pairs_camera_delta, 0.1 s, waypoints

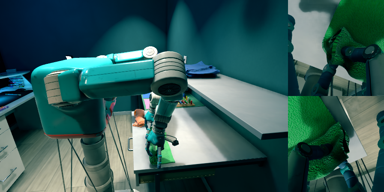R 41 279 718, -19 93 30, -93 -7 -37, 7, tips 0 -15 122, 76 0 122, 0 6 121, -75 0 122. L 31 210 916, -18 93 32, 96 24 -14, 5, tips 0 19 121, 76 0 122, 0 0 123, -76 0 122. Base. Camera 1298, -3 -94 -33

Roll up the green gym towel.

R: position x=+20 y=-1 z=+0 rotation rx=-0.7 ry=-4.5 rz=+13.2 grip=-7 thumb thumb_x=+0 thumb_y=+26 thumb_z=-18 index index_x=+0 index_y=+0 index_z=+0 middle middle_x=+0 middle_y=-33 middle_z=-31 ring ring_x=+0 ring_y=+0 ring_z=-1 | L: position x=+20 y=-2 z=+4 rotation rx=-0.8 ry=-4.6 rz=+13.4 grip=-5 thumb thumb_x=+0 thumb_y=-25 thumb_z=-16 index index_x=+0 index_y=+0 index_z=+0 middle middle_x=+0 middle_y=+35 middle_z=-38 ring ring_x=+0 ring_y=+0 ring_z=+0 | base forward=+0 left=+0 turn_left=+0.0
